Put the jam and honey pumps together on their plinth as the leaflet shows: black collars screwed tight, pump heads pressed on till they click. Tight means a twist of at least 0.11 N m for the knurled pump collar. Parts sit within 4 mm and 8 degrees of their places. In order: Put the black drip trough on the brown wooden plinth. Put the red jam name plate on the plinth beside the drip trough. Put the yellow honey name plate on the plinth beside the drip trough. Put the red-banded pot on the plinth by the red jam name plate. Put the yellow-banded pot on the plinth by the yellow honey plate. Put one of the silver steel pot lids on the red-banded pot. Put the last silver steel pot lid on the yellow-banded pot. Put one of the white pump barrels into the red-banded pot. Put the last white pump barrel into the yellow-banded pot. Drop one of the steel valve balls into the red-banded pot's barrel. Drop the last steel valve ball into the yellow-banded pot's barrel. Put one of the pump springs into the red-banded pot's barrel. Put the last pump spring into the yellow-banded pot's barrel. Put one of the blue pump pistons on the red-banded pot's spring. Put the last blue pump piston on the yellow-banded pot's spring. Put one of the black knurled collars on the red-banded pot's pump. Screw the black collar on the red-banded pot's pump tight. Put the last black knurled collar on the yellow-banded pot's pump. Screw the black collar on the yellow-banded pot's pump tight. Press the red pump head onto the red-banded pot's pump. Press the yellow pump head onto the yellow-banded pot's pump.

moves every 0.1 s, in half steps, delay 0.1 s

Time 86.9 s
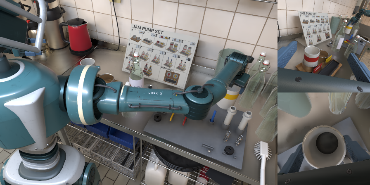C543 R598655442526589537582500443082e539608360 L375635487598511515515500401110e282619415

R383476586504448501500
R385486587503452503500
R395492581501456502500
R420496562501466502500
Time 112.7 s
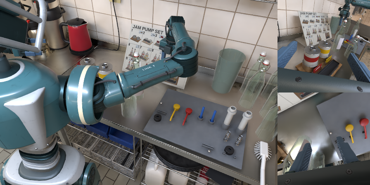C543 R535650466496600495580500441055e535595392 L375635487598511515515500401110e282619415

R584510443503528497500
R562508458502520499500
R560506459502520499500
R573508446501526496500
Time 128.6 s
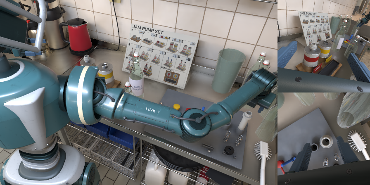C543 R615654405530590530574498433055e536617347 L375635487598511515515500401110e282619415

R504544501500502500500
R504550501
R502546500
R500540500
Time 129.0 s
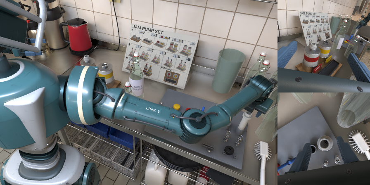C543 R616663405530591530574498432055e536618347 L375635487598511515515500401110e282619415

R499534498
R500520500
R500508500
hold
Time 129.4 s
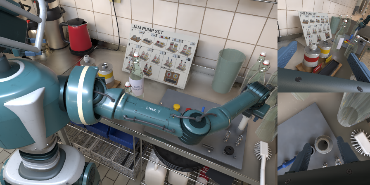C543 R616668405530590530574498433055e536619347 L375635487598511515515500401110e282619415

R498500500498500500460
R500500500498500500460
R500500500500500500460
R500500500500500500460
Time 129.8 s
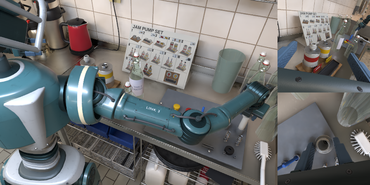C543 R616668405530591530574497433036e536619347 L375635487598511515515500401110e282619415

hold
hold
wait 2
R500470500e500500500
R500436502e498496500
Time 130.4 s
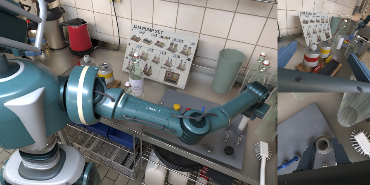C543 R616666405530591529574497433036e536619346 L375635487598511515515500401110e282619415

R494408507502496500500e503490505
R482400516502490500500e504488507
R453408540502476500500
R422426565502464500500
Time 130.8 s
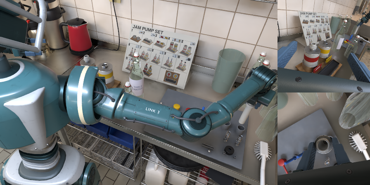C543 R611646408528590533579498438036e536617347 L375635487598511515515500401110e282619415

R400448578504460501500
R392466584503464503500e500504500
R391480588501468502500e502504509
R390488592501470502500
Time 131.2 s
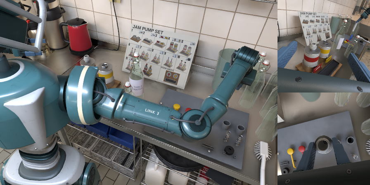C543 R589638425518590540592499460036e536617347 L375635487598511515515500401110e282619415

R393492591502474500500
R396496585502478500500
R415500569500482502500
R435502554500486502500
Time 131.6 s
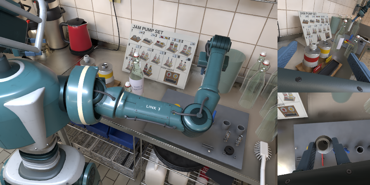C543 R568637442512590542597499476036e537614351 L375635487598511515515500401110e282619415

R440502551502488500500
R433500555500488500500
R415498569500486500500
R401498582500484500500
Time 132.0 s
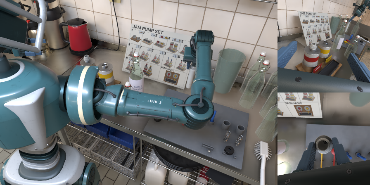C543 R553638454507590543599499485036e539610357 L375635487598511515515500401110e282619415

R394496587500486500500
R390494584500486500500
R389490581502490500500
R392490578502492500500e490454580
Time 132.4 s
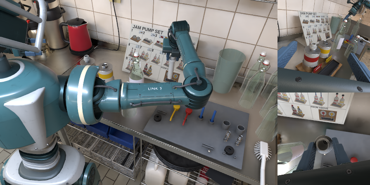C543 R530637471503590544600499495036e539602373 L375635487598511515515500401110e282619415

R412488562e488460571
R433486545e489472553
R442492535500500502500e488480547
R439490536e483474549
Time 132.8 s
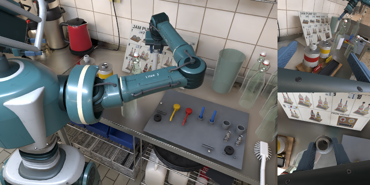C543 R513635482502590544600500497036e537595386 L375635487598511515515500401110e282619415

R415486543
R390482545500502500500
R373482538
R373484528498498500500
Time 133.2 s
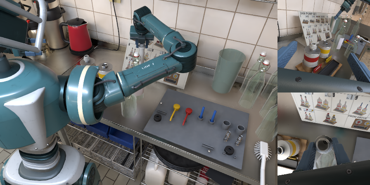C543 R491632490501590544600500496036e530589400 L375635487598511515515500401110e282619415

R393488516e458470560
R416490508e465472543
R427492502500498500500
R421494501
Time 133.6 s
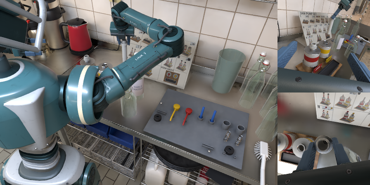C543 R474630492501590543600500498036e524584409 L375635487598511515515500401110e282619415

R405496501498496500500
R393500500
R403506498
R424510499500498500500
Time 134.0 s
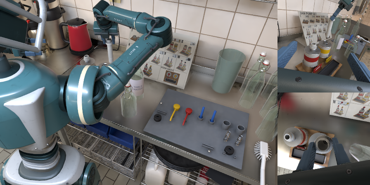C543 R451630491501591543600500500036e512580421 L375635487598511515515500401110e282619415

R459508500e472490520
hold
hold
hold
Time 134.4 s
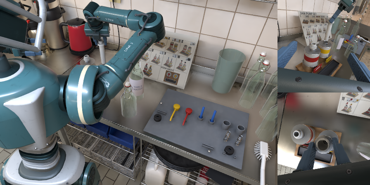C543 R446632491500591542600500500036e508578424 L375635487598511515515500401110e282619415

hold
R500510498
R502520499500500498500
R502524499
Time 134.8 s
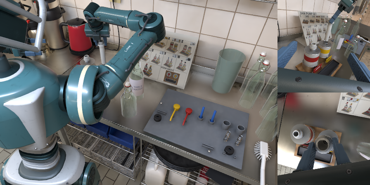C543 R446634491500590543600499500036e509579424 L375635487598511515515500401110e282619415

R500524500
R500540500
R502558500
R502570500
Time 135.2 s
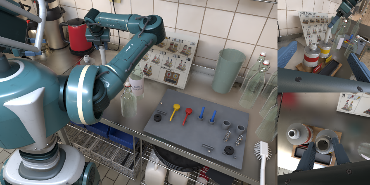C543 R446642491501590543600499501036e509583425 L375635487598511515515500401110e282619415

R502574500
R500574500500502498500
R500572500e493524513
R500560500
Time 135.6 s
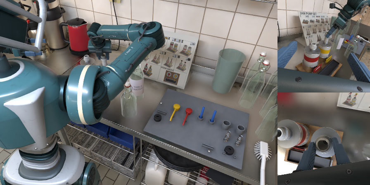C543 R446657491501590543600499500036e508589428 L375635487598511515515500401110e282619415

R502544500
R502524500
hold
hold
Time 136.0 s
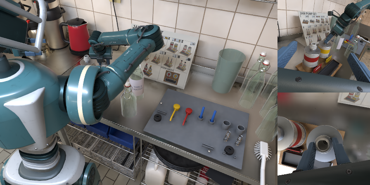C543 R446663491501590543600499500036e508592429 L375635487598511515515500401110e282619415

hold
R502502500498500500516
hold
hold
hold
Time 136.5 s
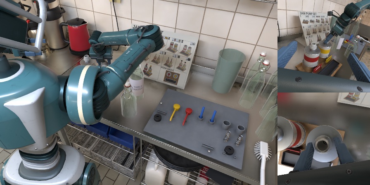C543 R446663491501591542600499500052e508592429 L375635487598511515515500401110e282619415

hold
hold
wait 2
R500470500
R508440502500498500500
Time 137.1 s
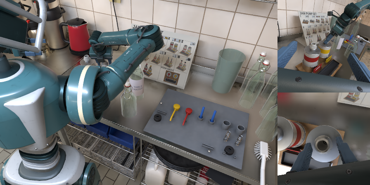C543 R446661491501591542600499500052e508591429 L375635487598511515515500401110e282619415

R541426508492494498500
R581434516484492496497
R612456522482494498500
R626478523482498498496e533500469
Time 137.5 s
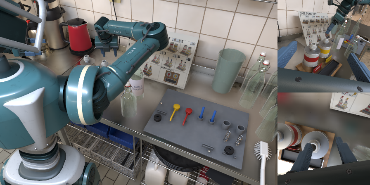C543 R461648495502594534600496504049e514587422 L375635487598510515515500401110e282619415

R625498519482502499500e527508476
R612506514485508500500e521510481
R585512507489508501500
R565512504492510500495
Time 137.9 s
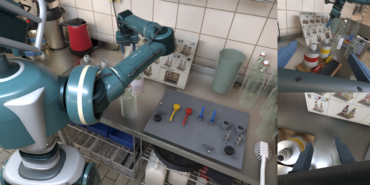C543 R484649498503597524600497501047e519589418 L375635487598511515515500401110e282619415

R575518496491518502500
R598526486489530503496
R612536466488544505500
R605540452490552506500
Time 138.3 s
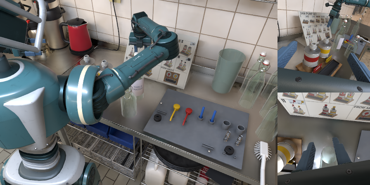C543 R503654495504599516598499480038e523593414 L375635487598511515515500401110e282619415

R579534450493546504500
R552526455495538503497
R545528452495538503500
R551540437495538503500e529510450
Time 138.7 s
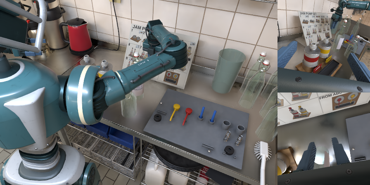C543 R517660485505599510587501451035e529596405 L375635487598510515515500401110e282619415

R550552416493528504500
R542558407493514504500
R524552421493498504500
R509540440495484503500
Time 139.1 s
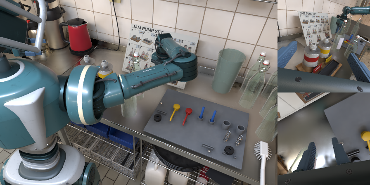C543 R526671468503600505581501441035e536600392 L375635487598511515515500401110e282619415

R498540442496472501500
R495548431496466501500
R493548428496472501500
R492542440496482501500
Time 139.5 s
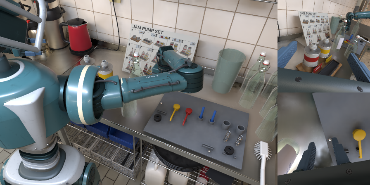C543 R525681455501600502591500459035e538604382 L375635487598511515515500401110e282619415

R492526465
hold
R500500500500500500500
hold
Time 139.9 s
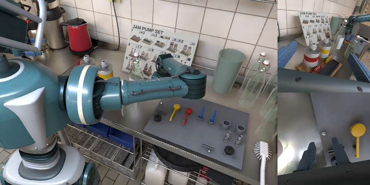C543 R525684450501600501592499462035e539605379 L375635487598511515515500401110e282619415

R500502500
R500522500
R502544500
R504552501
R504548501
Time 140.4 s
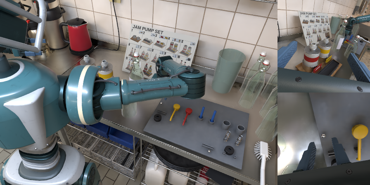C543 R525690450501600501593500462035e539606381 L375635487598511515515500401110e282619415

R502540500500498498500
R502534500
R502520500
R502508500
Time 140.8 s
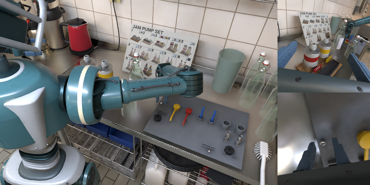C543 R525698451501600501593499463035e538607384 L375635487598511515515500401110e282619415

hold
R500500500502502500465
hold
R500500500500500500500
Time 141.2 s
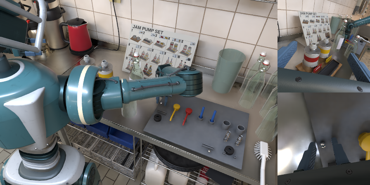C543 R525699451501600502593500462025e538607384 L375635487598511515515500401110e282619415

hold
hold
hold
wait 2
R498470500
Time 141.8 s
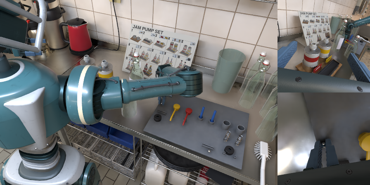C543 R525699451501600502593500463010e538607384 L375635487598511515515500401110e282619415

R499438506
R498412524500498502500
R499402545499498504500
R499406576499496506500
